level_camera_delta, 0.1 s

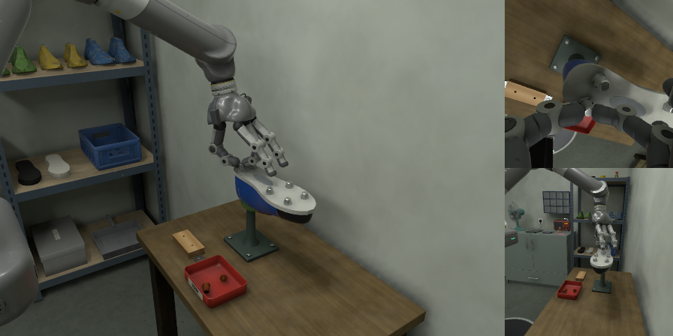R -24 412 923, 21 97 -13, 84 -25 -48, 7, tips 0 -17 158, 30 96 176, 0 13 160, -30 96 176. Camera 644, 0 41 91, 100 0 0

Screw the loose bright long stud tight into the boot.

R500502498499557499493t500518488i500500500m500473481r500500500
